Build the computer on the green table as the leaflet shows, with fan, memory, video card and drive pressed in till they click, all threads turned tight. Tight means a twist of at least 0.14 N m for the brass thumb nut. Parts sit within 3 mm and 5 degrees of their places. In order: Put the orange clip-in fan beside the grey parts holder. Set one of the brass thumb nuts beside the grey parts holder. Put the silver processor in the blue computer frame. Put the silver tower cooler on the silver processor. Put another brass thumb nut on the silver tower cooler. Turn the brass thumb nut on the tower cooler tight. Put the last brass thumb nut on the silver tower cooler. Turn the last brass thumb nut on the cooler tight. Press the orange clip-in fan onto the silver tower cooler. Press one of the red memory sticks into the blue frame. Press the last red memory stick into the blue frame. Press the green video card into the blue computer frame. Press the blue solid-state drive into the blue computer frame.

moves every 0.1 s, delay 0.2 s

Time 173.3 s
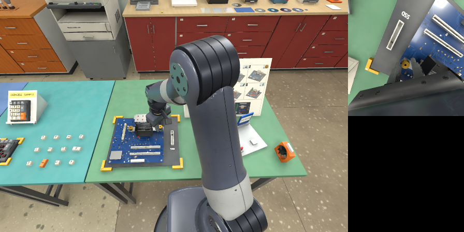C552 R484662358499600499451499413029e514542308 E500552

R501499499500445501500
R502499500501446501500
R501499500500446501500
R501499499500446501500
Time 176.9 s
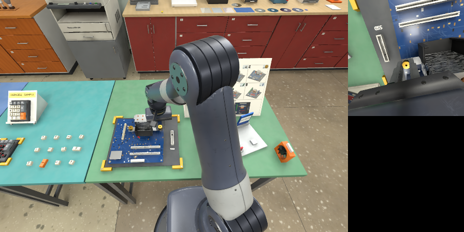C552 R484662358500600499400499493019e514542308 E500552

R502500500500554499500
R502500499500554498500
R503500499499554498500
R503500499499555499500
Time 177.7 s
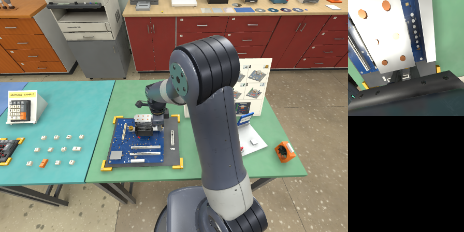C552 R484662359499600500512500599019e514541308 E500552

R504500496498555499500
R504500495498555499500
R503500495498555499500
R503500495498555499500
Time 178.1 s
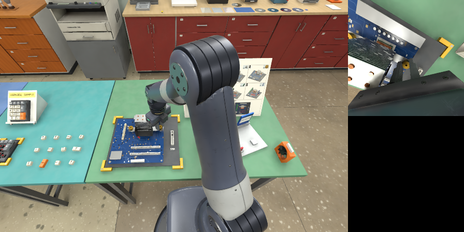C552 R484662359499600501576500566019e514541308 E500552

R503500494498554499500
R502500494497554499500
R501500494497554500500
R501499494498554500500
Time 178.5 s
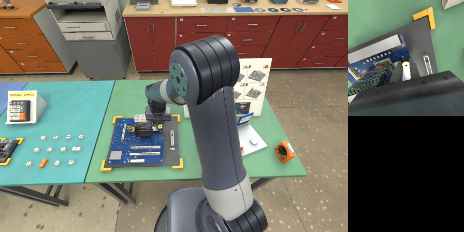C552 R484662359500600501599501488019e514541308 E500552

R500500494498555500500
R500500495498555500500
R499500495498555500500
R499499496498555500500
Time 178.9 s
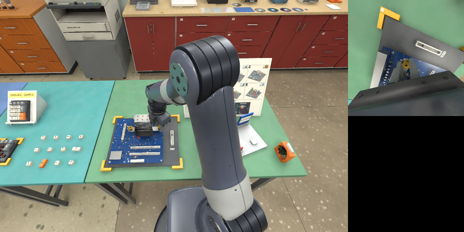C552 R484662359500600500558500418019e514542308 E500552

R499500496499554500500
R499500497499555500500
R498500497499555500500
R499500498499552500500
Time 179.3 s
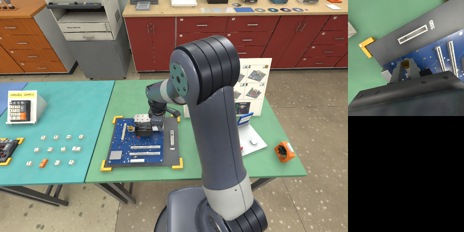C552 R484662358500600500478500402019e514541308 E500552

R499500498499533500500
R499499499499512500500
hold
hold
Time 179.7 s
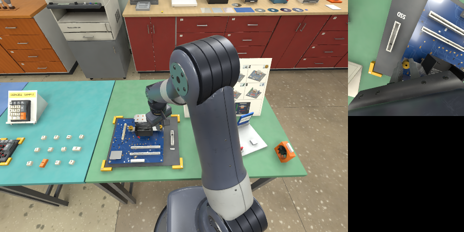C552 R484662358500600500426500433019e514541308 E500552

R499499499500500500510
hold
hold
R501500499
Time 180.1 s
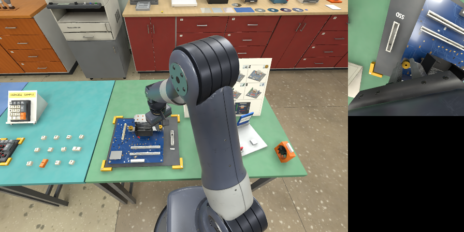C552 R484662358500600499425500433027e513542308 E500552

R501500499500490501500
R501500499500468501500
R501499500500452501500
R501499500500447501500
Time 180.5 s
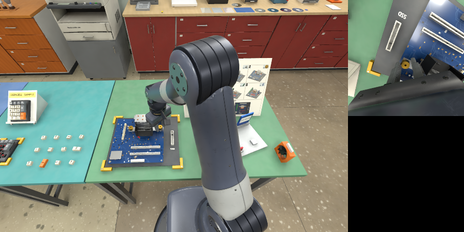C552 R484662358500600499435499424029e513542308 E500552

R501499499500446501500
R501499499500446501500
R501499499500446501500
R501500500501447501500
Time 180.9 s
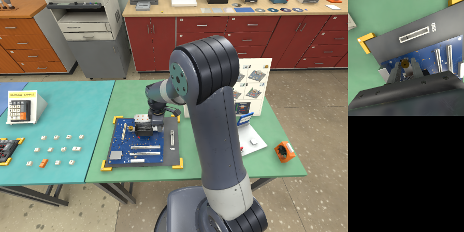C552 R484662358500600499510499400029e514542308 E500552

R501500500501447501500
R501499499500446500500
R501499499500447500500
R501499499500447501500
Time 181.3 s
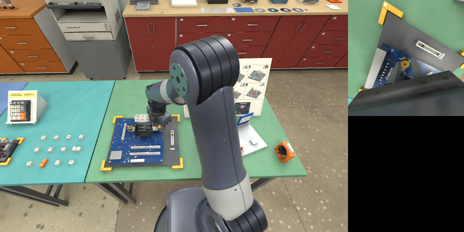C552 R484662358500600499579500439029e514542308 E500552

R501499499500447501500
R501499500500446501500
R501500500500447501500
R501500500500447501500
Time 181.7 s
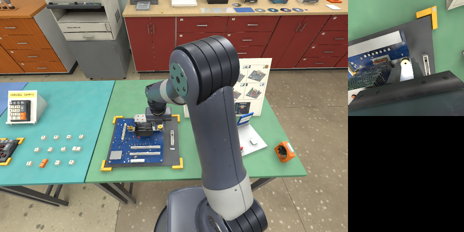C552 R484662358500600499599500516029e514541308 E500552

R501499499500447501500
R501499499501446501500
R501499499501446501500
R500499499500447500500
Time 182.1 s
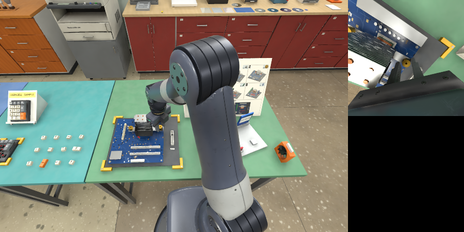C552 R484662358499600499556501583029e514542308 E500552

R500500500500447500500
R501500500500446501500
R501499499500456501500
R501499499500478500500
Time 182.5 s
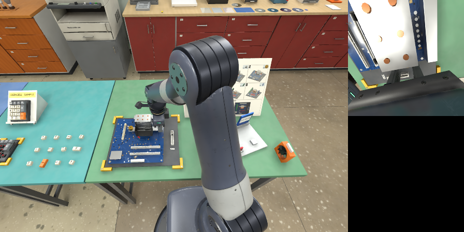C552 R484662358500600499477501597029e513542308 E500552

hold
hold
R501499499501501501471
hold
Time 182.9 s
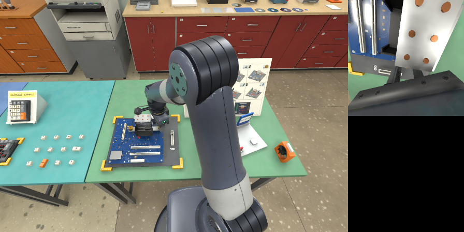C552 R484662358500600499450501586029e513542308 E500552

R501499499500500500500
hold
R502500498499510499500
R502500498499530499500
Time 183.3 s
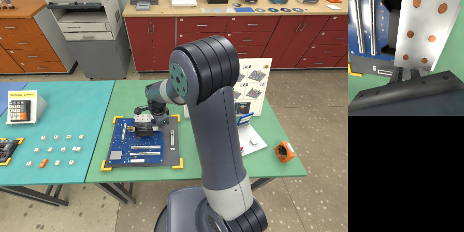C552 R484662358499600500450500586020e514541308 E500552

R502500497499545499500
R502500497499550499500
R503500497499551499500
R503500497499552499500
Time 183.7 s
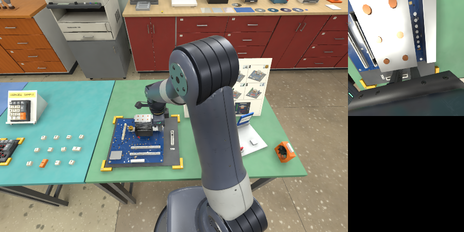C552 R484662358500600500496500600020e513542308 E500552

R503500497499552499500
R502500496499551499500
R502500496499542499500
R502500496499522500500
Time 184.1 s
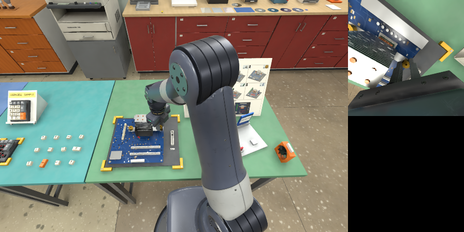C552 R484662359500600500566500575020e514542308 E500552

R502500496499507500500
hold
hold
hold
